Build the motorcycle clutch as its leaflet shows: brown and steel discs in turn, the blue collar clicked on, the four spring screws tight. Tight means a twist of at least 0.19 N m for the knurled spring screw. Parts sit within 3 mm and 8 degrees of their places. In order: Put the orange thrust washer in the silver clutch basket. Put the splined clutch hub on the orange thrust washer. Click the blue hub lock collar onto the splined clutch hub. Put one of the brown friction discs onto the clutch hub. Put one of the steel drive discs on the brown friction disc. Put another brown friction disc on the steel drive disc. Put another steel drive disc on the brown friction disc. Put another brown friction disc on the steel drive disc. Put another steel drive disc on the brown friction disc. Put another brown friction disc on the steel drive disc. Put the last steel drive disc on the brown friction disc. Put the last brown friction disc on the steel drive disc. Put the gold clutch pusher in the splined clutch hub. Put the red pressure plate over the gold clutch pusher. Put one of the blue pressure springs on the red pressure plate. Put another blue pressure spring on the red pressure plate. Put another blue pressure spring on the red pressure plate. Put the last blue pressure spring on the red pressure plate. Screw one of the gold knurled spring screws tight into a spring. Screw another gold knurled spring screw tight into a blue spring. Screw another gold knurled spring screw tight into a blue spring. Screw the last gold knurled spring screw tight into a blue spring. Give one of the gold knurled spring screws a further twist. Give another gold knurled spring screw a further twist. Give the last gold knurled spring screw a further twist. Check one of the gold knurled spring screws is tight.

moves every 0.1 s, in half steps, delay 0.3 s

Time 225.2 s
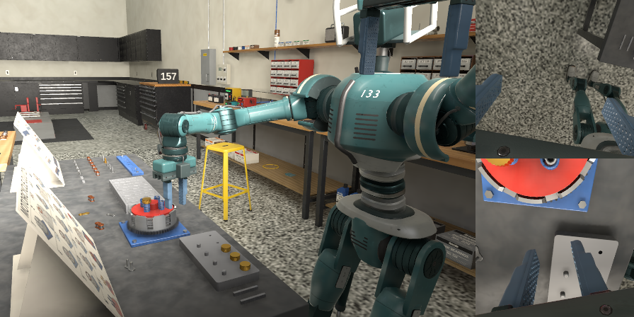C513 R459593489500600500554501584036e486543559 L548502368500600500454500589110e613473396

R547516471500402500500e501504485
R547516471500402500500e500502482
R549518471500402500500e501506477
R551518470500402500500e501502477
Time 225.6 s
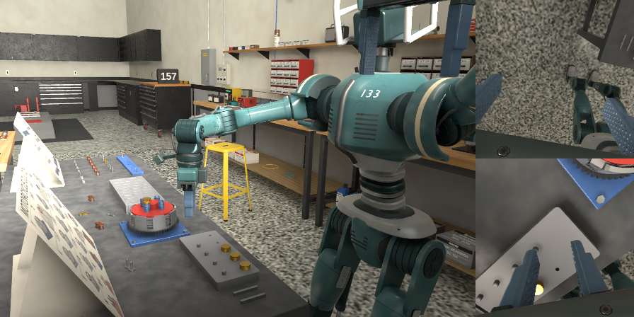C513 R469596482500600500484500599036e486543556 L549502368500600500454500589110e613473396

R553522470502402500500
R554522467500402500500
R558526465500402500500
R554528467500412500500
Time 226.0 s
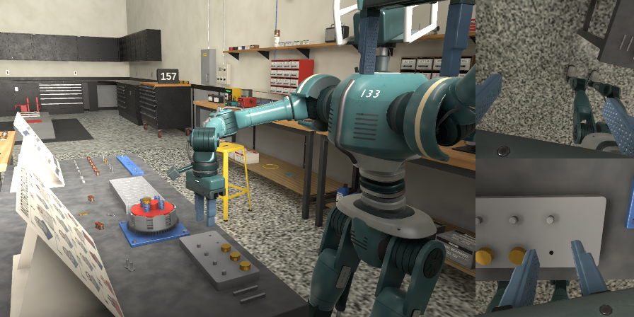C513 R481601475500600501417499556036e486544551 L549502369500600500454500589110e613473396

R538528475500440500500
R518526488500470500500
R503514497
R500504500
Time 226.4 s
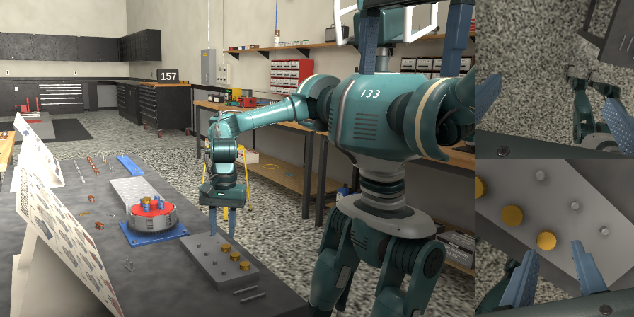C513 R491606469500600500400500508036e488546544 L549502368500600500454500589110e613473396

R500500500
hold
R500502500
R500510500
R498520502
R498526502
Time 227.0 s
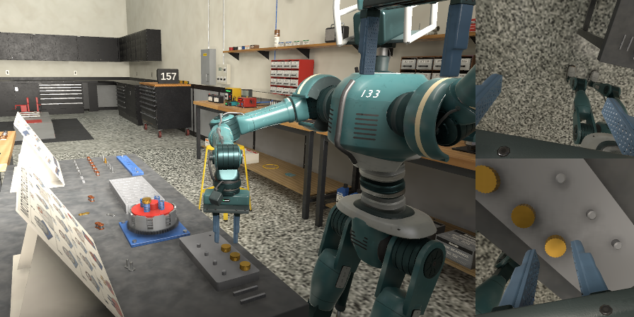C513 R491608469500600500400500504036e488547544 L549502368500600500454500589110e613473396

R500526500
hold
R500504500
hold
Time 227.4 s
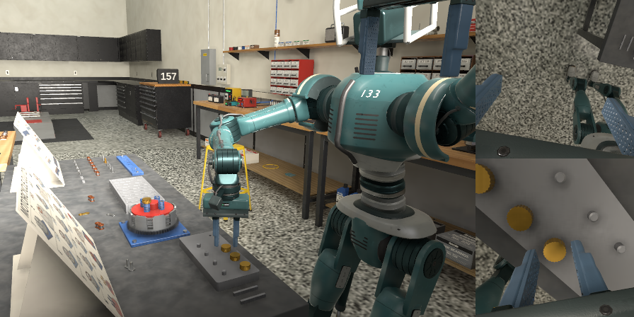C513 R491612469500600500400500504036e489550544 L549502368500600500454500589110e613473396

R500500500500500500464
R500500500
hold
hold
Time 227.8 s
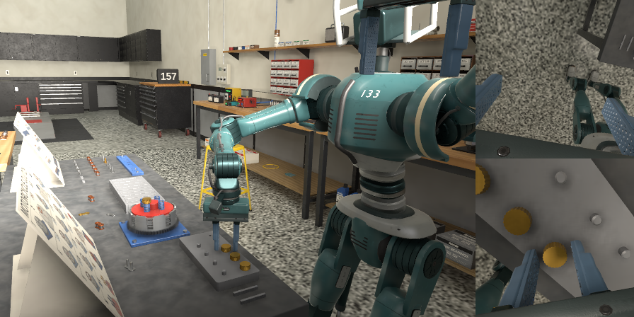C513 R491613469500600500400500504032e489550544 L549502368500600500454500589110e613473396

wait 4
R500486500
R497472503500496500500
R479456517500476500500e487466517
R459448536502450500500
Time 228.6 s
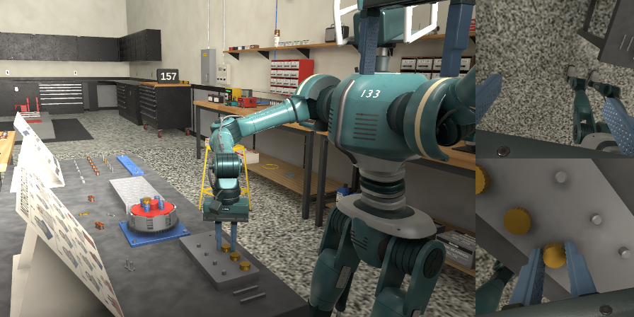C513 R491613469500600500400500504024e489550544 L549502368500600500454500589110e613473396

R440444554502428500500
R430448565500412500500
R427456568500404500500
R428462565500404500500
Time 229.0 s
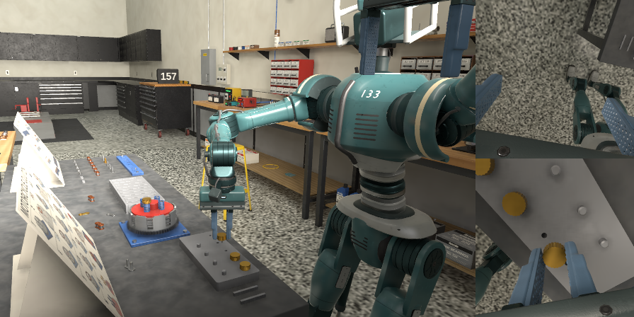C513 R483602476500600501404500472024e486542551 L549502368500600500454500589110e613473396

R428466563500402500500
R430470563500402502500e502474547
R430476565500402502500e503474542
R429478567500402502500
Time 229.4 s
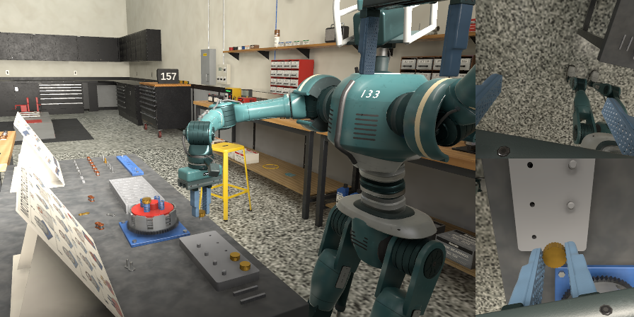C513 R470594488500600500437500422024e485536563 L549502368500600500454500589110e613473396

R425482568502404500500
R422484571502404500500
R423492570500412502500
R430500565498424502500
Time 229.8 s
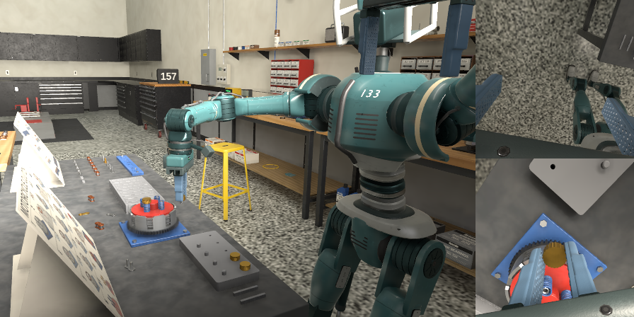C513 R455589502500600500504500400024e486532572 L549502368500600500454500589110e613473396

R454510543500450502500
R478516521502474500500
R493514506
hold
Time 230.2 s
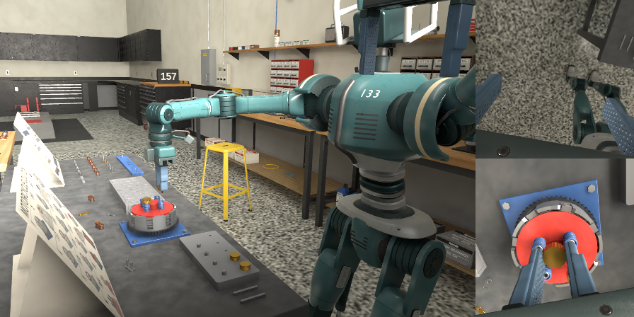C513 R440588517500600500559500419024e487532575 L549502369500600500454500589110e613473396

R500500500
hold
R500500500
R500504500
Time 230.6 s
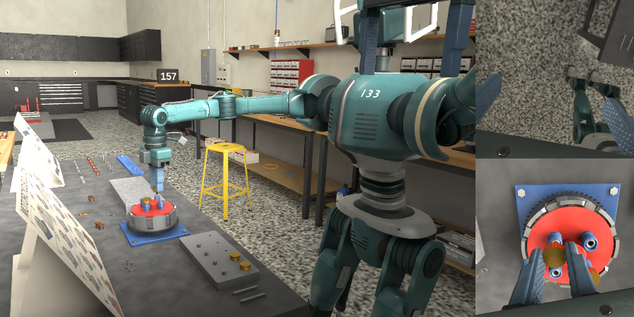C513 R438590518500600500564500423024e487532575 L549502368500600500454500589110e613473396

R502508500
R502512498
R500514498
R500512500
R500508500
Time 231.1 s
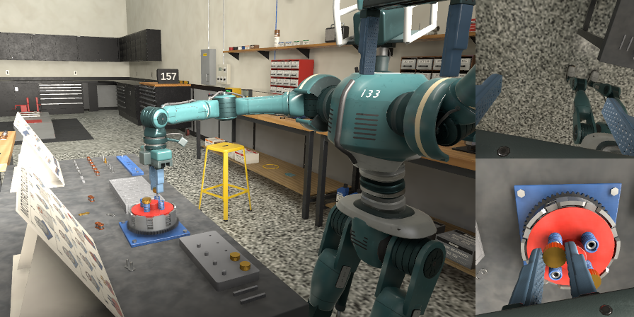C513 R438592518500600500564500423024e487533575 L549502368500600500454500589110e613473396

R500504500e500492502
Re500496500
hold
hold
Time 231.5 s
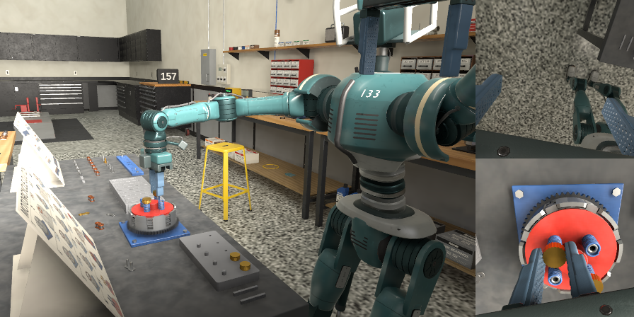C513 R438593518500600500564500423024e487533574 L549502369500600500454500589110e613473396

R500502500500548502500
R500502500500598502500
R500502500500620500500e500496502
R500502500500624500500
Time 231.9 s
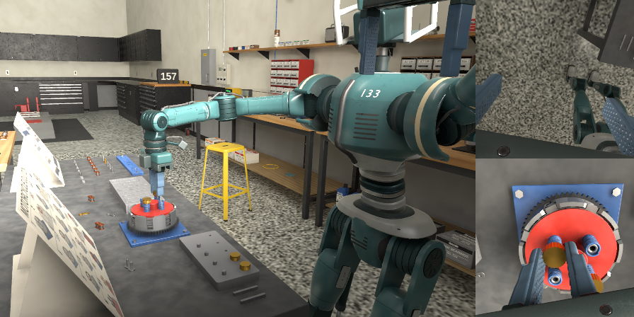C513 R438593518500600500554500416024e487534575 L549502369500600500454500589110e613473396

R500502500500624500500
R500502500500622500500
R500502500500622500500
R500502500500622500500e500500498
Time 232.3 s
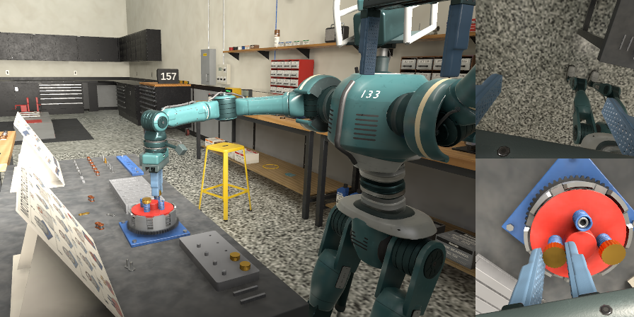C513 R438593518500600500458500409024e487534575 L549502368500600500454500589110e613473396

R500502500500622500500
R500502500500622500500
R500502500500624500500
R500502500500622500500e500498500
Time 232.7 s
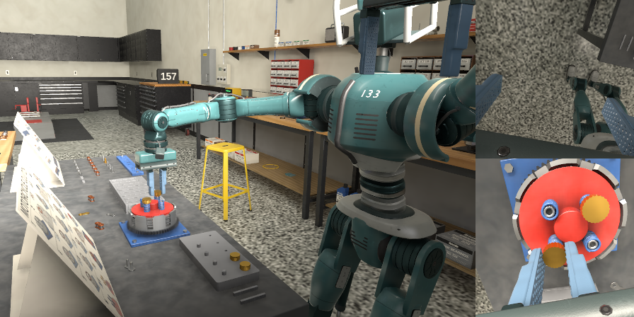C513 R438593518500600501406500465024e487534574 L549502369500600500454500589110e613473396

R500502500500624500500
R500502500500624498500
R500502500500622498500
R502502500500622500500
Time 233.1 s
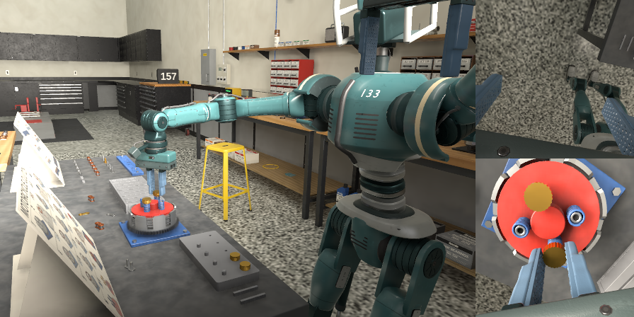C513 R438594518500600501415499552024e487535574 L549502368500600500454500589110e613473396

R502502498500622500500e500498500
R500502498498624498500
R500502500498622500500
R502502498498622500500
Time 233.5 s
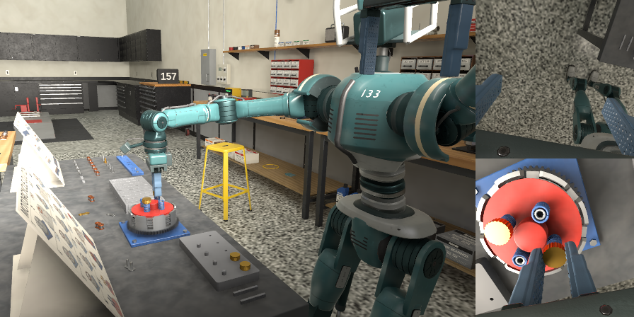C513 R438594518500600501499499600024e487536574 L549502369500600500454500589110e613473396

R500502498498622500500
R500502498498622500500e500500502
R500502498498624500500
R500502498498622500500
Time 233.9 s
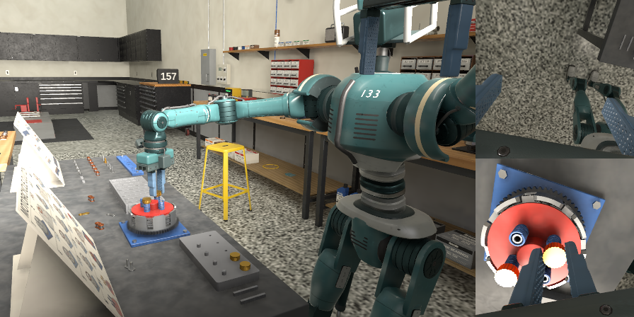C513 R438594518500600500577499563024e488537574 L549502369500600500454500589110e613473396

R500502498498620500500
R500502498498614500500e500502502
R500502498500574500500
R500502500500528500500
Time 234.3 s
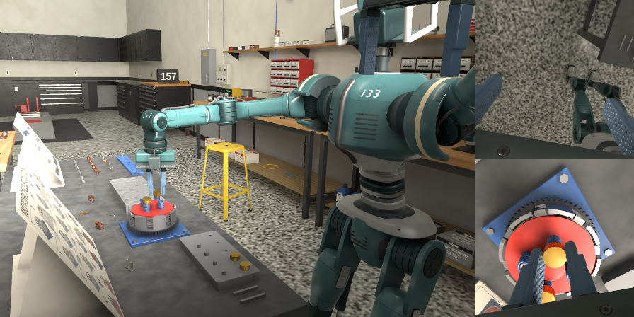C513 R438594518500600500598500480024e488538574 L549502369500600500454500589110e613473396

hold
hold
R500502498500498500515
R500502498500498500508
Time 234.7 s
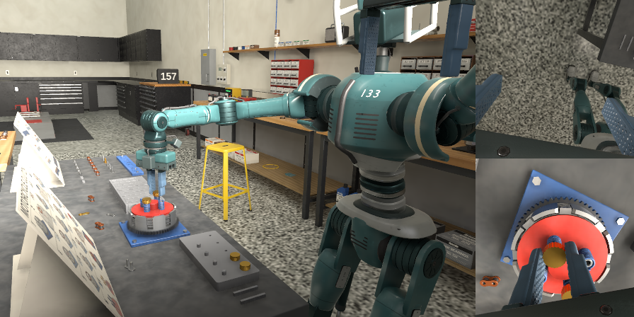C513 R438594518500600500591500458024e488537574 L549502368500600500454500589110e613473396

hold
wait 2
R500502500
R500500500500492500500
R500500500498450500500
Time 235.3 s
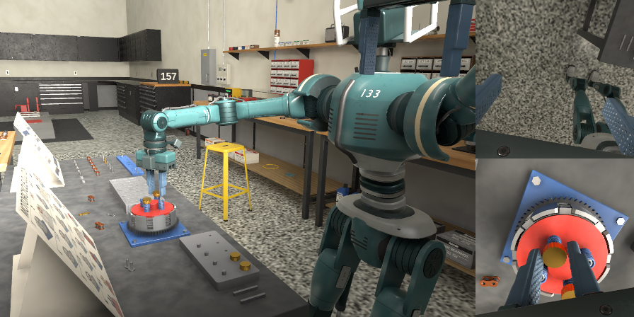C513 R438594518500600500591500459032e488537574 L549502368500600500454500589110e613473396

R500498500498404500500
R500500502500384502500
R500500500500378502500e498494498
R500500500500376500500
